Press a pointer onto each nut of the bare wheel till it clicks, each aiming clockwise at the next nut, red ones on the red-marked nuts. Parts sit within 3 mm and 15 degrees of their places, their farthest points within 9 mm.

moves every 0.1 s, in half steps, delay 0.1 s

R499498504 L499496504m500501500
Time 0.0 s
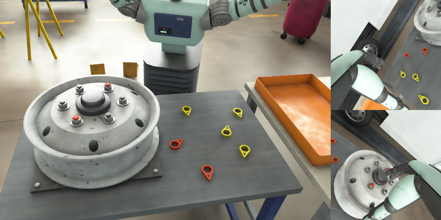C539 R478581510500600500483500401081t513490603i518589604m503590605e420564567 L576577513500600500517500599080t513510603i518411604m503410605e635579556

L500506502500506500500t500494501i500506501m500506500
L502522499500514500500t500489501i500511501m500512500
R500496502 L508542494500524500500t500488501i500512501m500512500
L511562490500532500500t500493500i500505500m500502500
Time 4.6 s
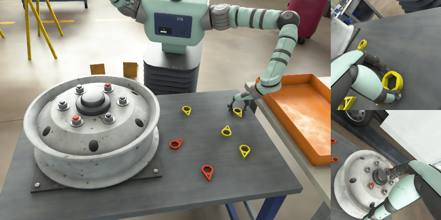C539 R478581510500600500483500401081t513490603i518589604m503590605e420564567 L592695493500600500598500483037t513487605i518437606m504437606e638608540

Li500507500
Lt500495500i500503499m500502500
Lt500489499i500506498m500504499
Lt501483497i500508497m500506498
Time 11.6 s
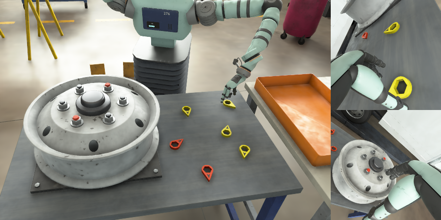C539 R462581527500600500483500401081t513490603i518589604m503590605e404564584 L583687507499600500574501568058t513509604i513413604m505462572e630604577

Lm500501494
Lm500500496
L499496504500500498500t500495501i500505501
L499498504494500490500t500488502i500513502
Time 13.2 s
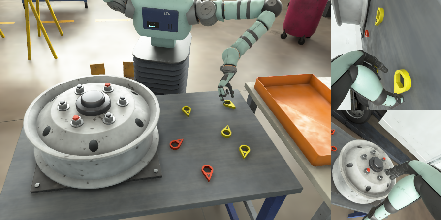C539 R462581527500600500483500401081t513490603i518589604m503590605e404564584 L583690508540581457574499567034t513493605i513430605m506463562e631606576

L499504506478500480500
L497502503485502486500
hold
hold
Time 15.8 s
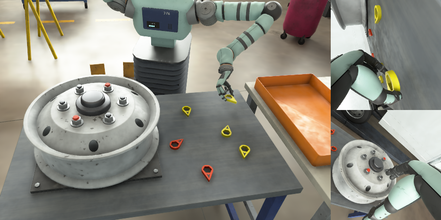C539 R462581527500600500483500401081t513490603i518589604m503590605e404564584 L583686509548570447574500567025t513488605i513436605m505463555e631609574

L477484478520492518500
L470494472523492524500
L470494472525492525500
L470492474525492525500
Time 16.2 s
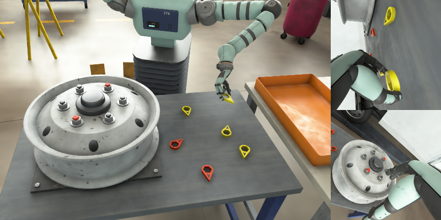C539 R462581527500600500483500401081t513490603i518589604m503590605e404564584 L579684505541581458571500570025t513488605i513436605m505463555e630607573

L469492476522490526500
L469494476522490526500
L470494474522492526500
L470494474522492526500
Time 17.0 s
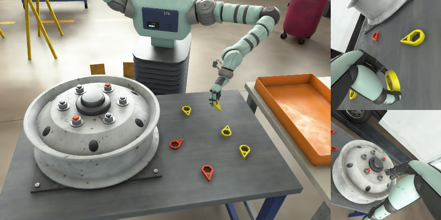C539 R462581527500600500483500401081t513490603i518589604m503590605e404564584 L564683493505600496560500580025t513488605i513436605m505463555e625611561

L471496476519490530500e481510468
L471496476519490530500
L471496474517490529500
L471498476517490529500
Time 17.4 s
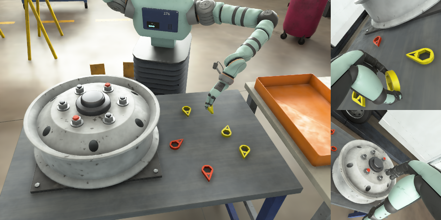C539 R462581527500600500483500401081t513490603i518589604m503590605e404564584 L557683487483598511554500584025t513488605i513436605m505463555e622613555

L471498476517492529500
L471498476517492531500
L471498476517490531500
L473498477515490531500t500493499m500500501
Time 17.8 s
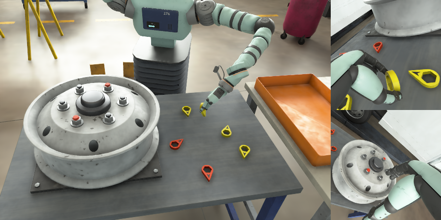C539 R462581527500600500483500401081t513490603i518589604m503590605e404564584 L551683482463591521550500587025t513488605i513436605m505463555e618620550

L473500477515490531500t500494499
L470500478515490531500
L470500478515490531500e477560486
L470502478512490532500e476568490
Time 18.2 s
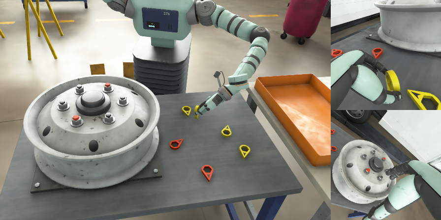C539 R462581527500600500483500401081t513490603i518589604m503590605e404564584 L544683477442576528543500590025t513488604i513436605m505463556e615629547

L470502478512490532500e471568491
L470502478512490532500e466566489
L470502478512490532500t501494500e461566492
L470502480511490532500t501493499m500500499e458568494
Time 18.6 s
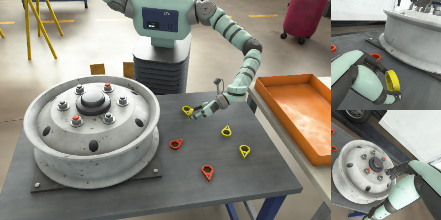C539 R462581527500600500483500401081t513490603i518589604m503590605e404564584 L537684470421554530536500593025t512488604i513436605m505463556e609643545

L472504480509492531500t501491499i501507499e456562493
L480510489505494520500t501493499i501506499m500499498e464544495
L492514498501498504500t501492499i501507499e478526498
L501510502497500489500t500494500i500505500e492506500
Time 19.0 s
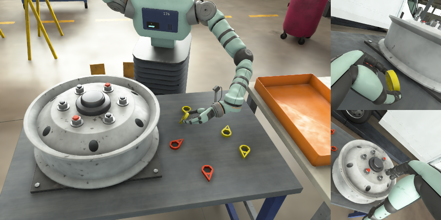C539 R462581527500600500483500401081t513490603i518589604m503590605e404564584 L532685466412537529531500595025t513487604i513436605m505463555e602655544

L508504500491498477500m500500501e502492499
L511498499489498470500e507484496
L509500498491500471500
L508502500491500471500
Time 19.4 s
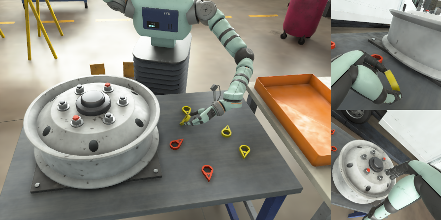C539 R462581527500600500483500401081t513490603i518589604m503590605e404564584 L534687466419553526531501595025t513487605i513436606m505462555e602654545

L506504500491500471500i500507499
L506504500491500471500t501494499i501507499m500501501
L506504501491500471500
L504504501489500470500t501494499i501505499
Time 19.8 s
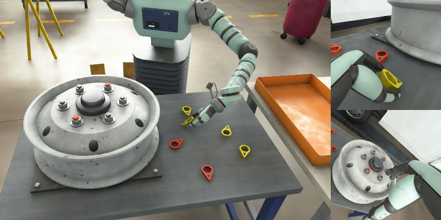C539 R462581527500600500483500401081t513490603i518589604m503590605e404564584 L536690465433571522531500595020t513485604i513440605m505463556e605648543

L502504500489500470500t500495499i500504499
L500506502491500471500t499495499i500504499m500500499
L499510504491500469500t499494499i500505499
L497512503491500469500t498493499i500505499m500499498
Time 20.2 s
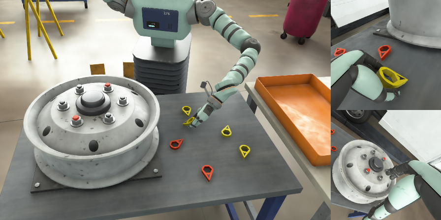C539 R462581527500600500483500401081t513490603i518589604m503590605e404564584 L537692465450585516531500595015t514481603i513443604m505463556e606641541

L498508501492500473500t500495500i501505500
L498502501494500484500t500495500i500505500m500499498
Lt500501501i499499501m500501508
Lt500499501i499501501
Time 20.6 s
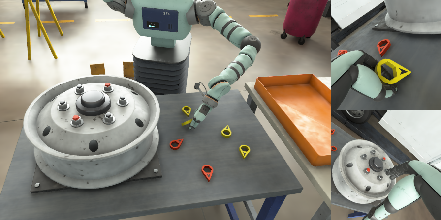C539 R462581527500600500483500401081t513490603i518589604m503590605e404564584 L537695465464593511531500595006t513474603i514449604m505462554e604636539

Li500501501
Lt500497501i500503501
Lt500503500i500497500
Lt500510500i500489500
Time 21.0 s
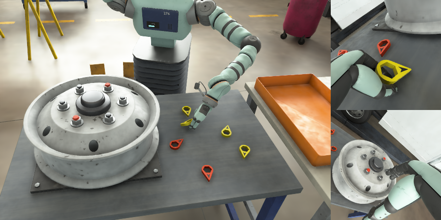C539 R462581527500600500483500401081t513490603i518589604m503590605e404564584 L537695465464593511531500595005t513474605i513449606m505464562e604636539

Lt500517499i500483499
Lt500518500i500481500
hold
hold
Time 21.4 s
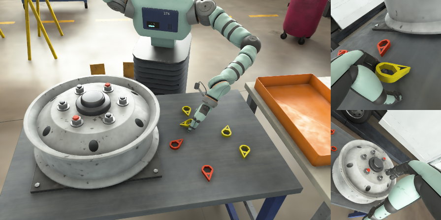C539 R462581527500600500483500401081t513490603i518589604m503590605e404564584 L537695465464593511531500595032t513491604i513430606m505464562e604636539

Lt500502500
hold
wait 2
L506498501503500505500
L513498499504500509500
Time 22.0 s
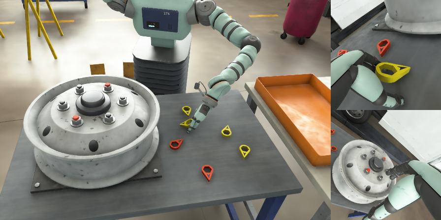C539 R462581527500600500483500401081t513490603i518589604m503590605e404564584 L537695465464593511531500595037t513495604i513427606m505464562e604636539

L515496498503500511500
L517496496502500509500
L515492498500500500500
L511488499496500491500
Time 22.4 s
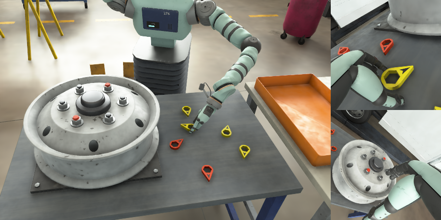C539 R462581527500600500483500401081t513490603i518589604m503590605e404564584 L540695464458590514531500595037t513495604i513427606m505464562e605638540

L501480502493500480500
L493472504490502473500
L487472503489504468500
L483474502489504468500
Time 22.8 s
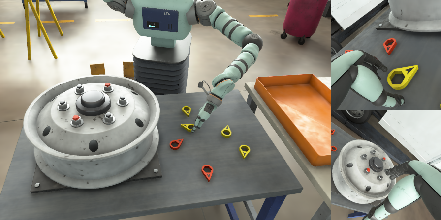C539 R462581527500600500483500401081t513490603i518589604m503590605e404564584 L542692464467594511531500595037t513495604i513427606m505464562e606633539

L481478501491504471500
L483484502490506475500
L485488502491506479500
L486490505494504482500
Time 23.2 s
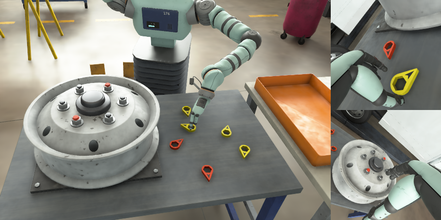C539 R462581527500600500483500401081t513490603i518589604m503590605e404564584 L539688463491600503535500594037t513495604i513427606m505464562e602629536

L491492504497502489500
hold
hold
hold
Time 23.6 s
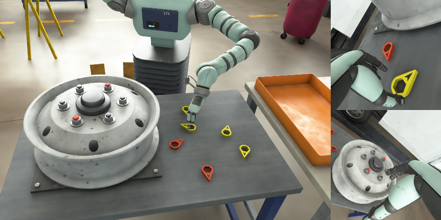C539 R462581527500600500483500401081t513490603i518589604m503590605e404564584 L537687463500600500537500593037t513495604i513427606m505464562e600628535

Li500499500m500500501
Lt500504500i501495500m500499510
Lt500509500i503490500m499490528
Lt500513499i504490500m498465539
Lt500512499i504490499m499454532
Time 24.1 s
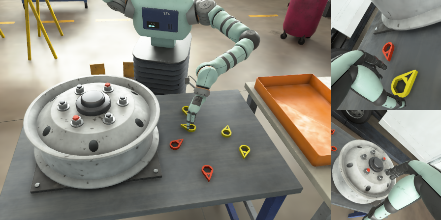C539 R462581527500600500483500401081t513490603i518589604m503590605e404564584 L537687463500600500537500593049t513501604i515419606m504460583e600628535

Lm500462514
Li501497499m500477502
Lm500489499
hold
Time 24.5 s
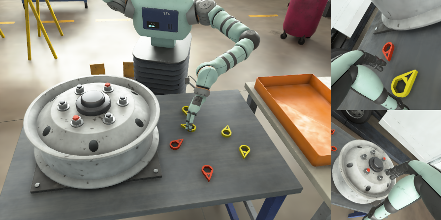C539 R462581527500600500483500401081t513490603i518589604m503590605e404564584 L537687463500600500537500593080t513511603i518413605m504414606e600628535

hold
Lm500499500
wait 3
L500500502500502500500t500490502i500505501m500505500
L500506502500504500500i500505501
L500508502500504500500t500492501i500503500m500505500
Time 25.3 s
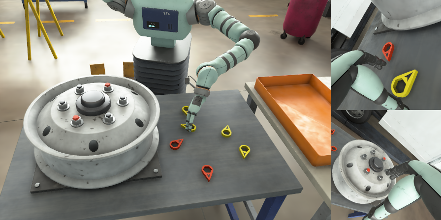C539 R462581527500600500483500401081t513490603i518589604m503590605e404564584 L537687463500600500538500593080t513509604i518414605m504412605e600628535

L500506502500504500500t500496500i500499499m500505500
L500506502500504500500t500497500m500505500
L500506502t500497500i500496499m500505500
L500506502498504500500t500497500i500492498m500505500
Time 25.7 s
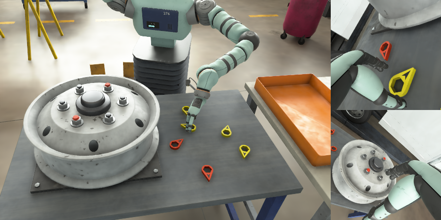C539 R462581527500600500483500401081t513490603i518589604m503590605e404564584 L537689463500600500540500592068t513500605i518421607m504418605e600630535

L500508502t500497500m500505500
L500514502500504500500t500497500m500505500
L500518502t500497500m500505500
L500512502500502500500t500497500m500505500e493504496
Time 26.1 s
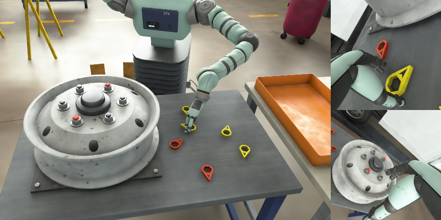C539 R462581527500600500483500401081t513490603i518589604m503590605e404564584 L537692463500600500542500591065t513497605i518414605m504424605e599631535

L499504504t500497500m500505500
L499500504t500497500m500505500
Lt500497500m500505500
Lt500497500m500505500
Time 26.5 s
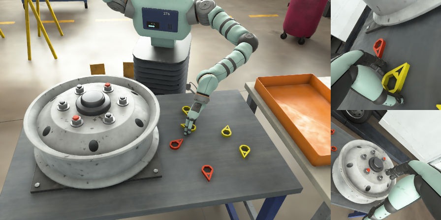C539 R462581527500600500483500401081t513490603i518589604m503590605e404564584 L537695463500600500544500590059t513493605i518413605m504431605e599632534

Lt500497500m500505500
Lt500497500m500505500
Lm500505500
Lt500497500m500505500
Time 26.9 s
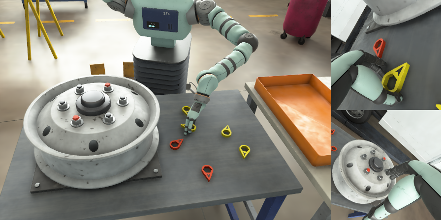C539 R462581527500600500483500401081t513490603i518589604m503590605e404564584 L537695463500600500544500590054t513491605i518413605m504436605e599632534

Lt500497500m500505500
L500496502t500505500i500509501m500489500
L500494502t500506500i500512501m500486500
L500492502m499483499
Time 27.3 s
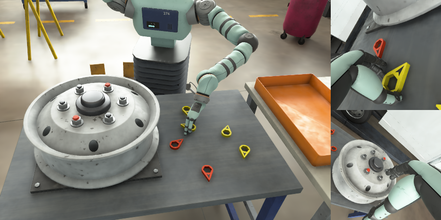C539 R462581527500600500483500401081t513490603i518589604m503590605e404564584 L537695463500600500544500590051t513490605i518416606m504438605e599632534

L500492502t500502499i500506499m500493499
L500492502m500499500
Lt500499500m500503501
Lm500503500
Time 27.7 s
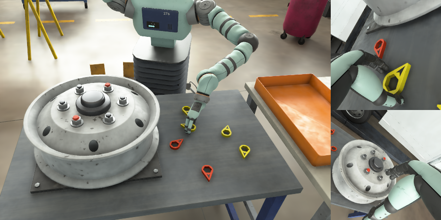C539 R462581527500600500483500401081t513490603i518589604m503590605e404564584 L537694463500600500544500590056t513495604i517427605m504424605e599631534

hold
hold
L499498504500498500500t500495500i500505500m500505500
L499500504500496500500t500496500
Lt500496500i500505500m500505500
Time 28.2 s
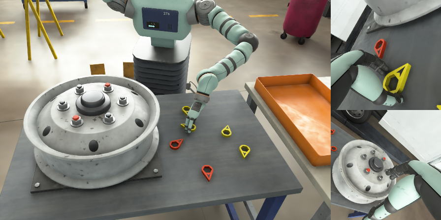C539 R462581527500600500483500401081t513490603i518589604m503590605e404564584 L537694463500600500543500590050t513492605i517430605m504430605e599631534

Lt500496500i500505500m500505500
L499498504t500496500i500505500m500505500
L499500504t500496500i500505500m500505500
Lt500496500i500505500m500505500
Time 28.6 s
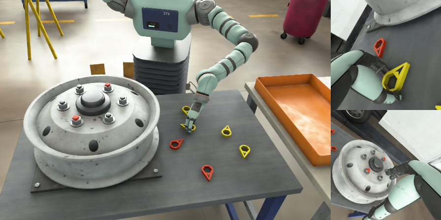C539 R462581527500600500483500401081t513490603i518589604m503590605e404564584 L537694463500600500542500591040t513488605i517435605m504435605e599631534

Lt500501500i501500500m500505500
Lt500498500i500501500m499500500
Lt500491498i500505499m500501499
Lt500487498i500507499m500501499
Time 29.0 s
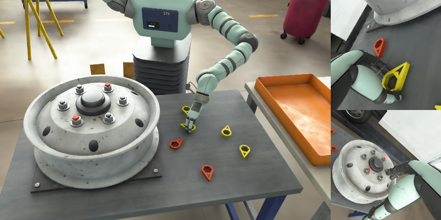C539 R462581527500600500483500401081t513490603i518589604m503590605e404564584 L537695463500600500542500591037t513488605i518437605m503438605e599631534

Lt500491499i500505499
Lt500491499i500507499m500503500
hold
L500494502t501489498i499508498m500505499
L500482502t501490499i499508499
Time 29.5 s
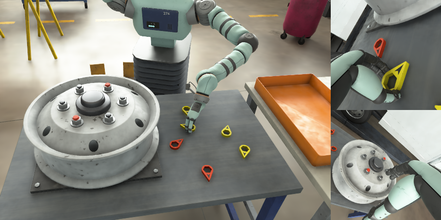C539 R462581527500600500483500401081t513490603i518589604m503590605e404564584 L537695463500600500542500591035t513485604i518438605m503438605e599632534

L498464501500498502500
L494442500500492502500i500507499m501503499
L490424499500484500500t500490499i500506499
L482412498500478498500
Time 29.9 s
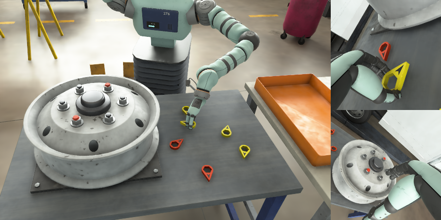C539 R462581527500600500483500401081t513490603i518589604m503590605e404564584 L537688463499600500540500592034t513486605i518439605m503439605e600628534

L477406494500476500500
L469406490500476500500
L464408489500476500500
L458410487500474500500
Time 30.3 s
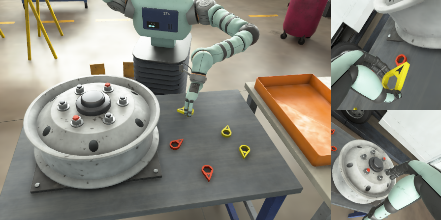C539 R462581527500600500483500401081t513490603i518589604m503590605e404564584 L532669461499600500523500597034t513486605i518439605m504439605e596619532

L452412486500474500500e436454477
L446416484500476500500e427454479
L443420481498476500500
L437428480499476498500
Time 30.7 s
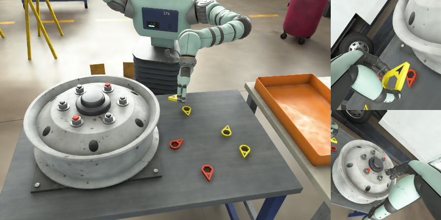C539 R462581527500600500483500401081t513490603i518589604m503590605e404564584 L522650458499600500504500600034t513486605i518439605m504439605e583609527

L431436478500476498500
L433450479500474500500
L439466480498476501500
L456486487498480500500
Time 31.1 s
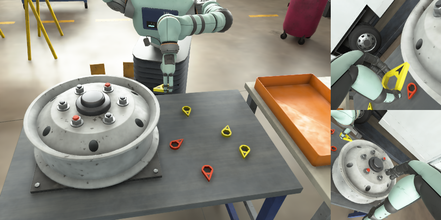C539 R461581527500600500483500401081t513490603i518589604m503590605e404564584 L507637452500600501485499599034t513486605i518439605m504439605e560602525

L475500494498484500500
L492504498t501489498
hold
L503498503
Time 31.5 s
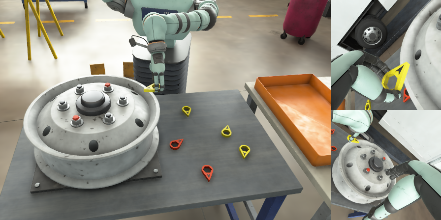C539 R461581527500600500483500401081t513490603i518589604m503590605e404564584 L500636450500600500474500596034t513486605i518439605m504439605e547602526

hold
hold
hold
L503498505
L505498505
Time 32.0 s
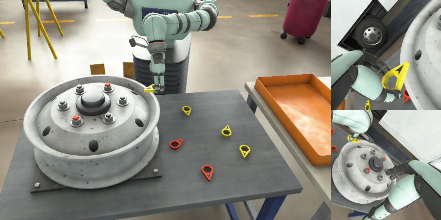C539 R461581527500600500483500401081t513490603i518589604m503590605e404564584 L500636450500600500474500597034t513485605i518438605m504439605e547602526

hold
hold
hold
B503500497
B513500489
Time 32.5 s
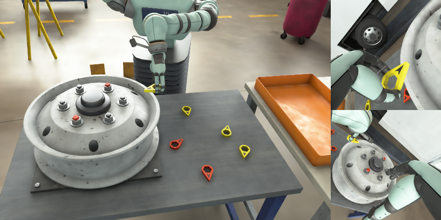C539 R461581527500600500483500401081t513490603i518589604m503590605e404564584 L501636450500600500474500597034t513485605i518438605m504439605e548602526

B527501479
B538501470
B545501464
B547500462
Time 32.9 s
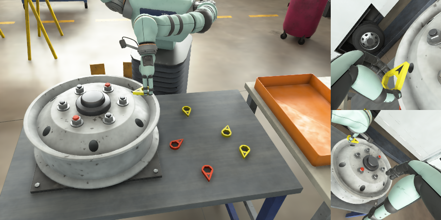C539 R454580521500600500477500403081t513490603i518589604m503590605e400564579 L489636441499600500480500598034t513485605i518438605m504439605e539603513

B543500465
B534500472
B522501482
B509500493
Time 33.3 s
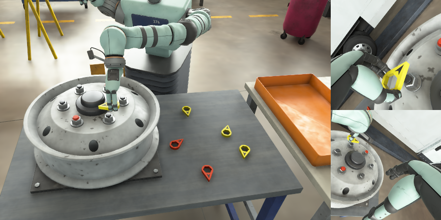C539 R439581507500600501468501405081t513490603i518589604m503590605e391564573 L467637425500600501489499599034t513485605i518438605m504439605e524602492

hold
hold
Lt502490499i499507499
hold
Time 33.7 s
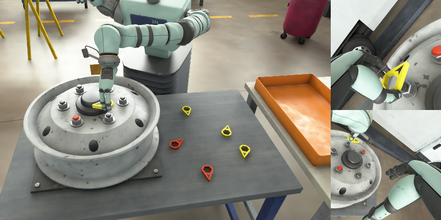C539 R437580508500600500466500406081t513490603i518589604m503590605e390564573 L462635424500600500491500600034t513485605i518438605m504439605e522602490

hold
hold
hold
Lt499490498
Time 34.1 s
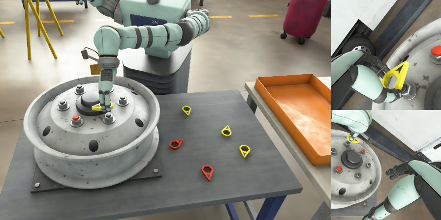C539 R436581506500600500466501406081t513490603i518589604m503590605e390564572 L462636423500600500491500600034t514486605i518438606m504439605e522602490

hold
L503502503500502500500t499487498i500509498
L503516503500510500500t501481496i499513497m500506499
L505530505500518500500i499514497
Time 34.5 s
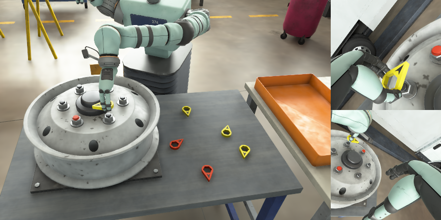C539 R437581507500600500466500406081t513490603i518589604m503590605e390564572 L462636424500600500492500600034t513485605i518438606m504439605e522602490

L505536505500514500500t501480495m500507498
L503534505i500514496
L501530504
L501522502
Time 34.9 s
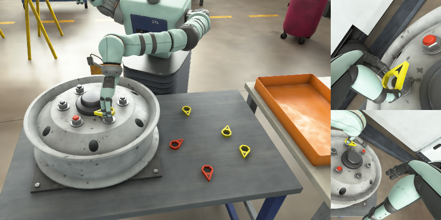C539 R437581506500600500466500406081t513490603i518589604m503590605e390564572 L463643424500600500501500600033t513485604i517439606m503440605e527606488

L501510502
hold
hold
L503496505
